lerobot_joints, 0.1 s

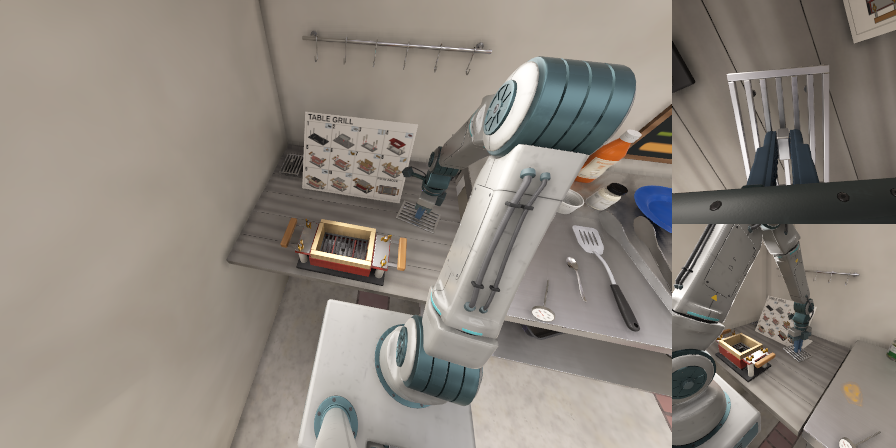R joints 5 28 1 115 -1 37 -75, 515 -32 104, 0 0 -100, 95 -31 0, 12. Torso joints 539. Base. Camera -5 163 719, 56 11 -82, 19 -98 0
{"j1.pos": 5.2, "j2.pos": 28.5, "j3.pos": 1.3, "j4.pos": 114.6, "j5.pos": -0.6, "j6.pos": 36.7, "j7.pos": -75.3, "grip.pos": 11, "t1.pos": 538.5, "forward.pos": 0.0, "left.pos": 0.0, "turn_left.pos": 0.0}

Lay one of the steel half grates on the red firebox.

{"j1.pos": -1.4, "j2.pos": 21.1, "j3.pos": -2.2, "j4.pos": 118.7, "j5.pos": 1.5, "j6.pos": 39.9, "j7.pos": -58.4, "grip.pos": 0, "t1.pos": 538.6, "forward.pos": 0.1, "left.pos": 0.0, "turn_left.pos": 0.0}
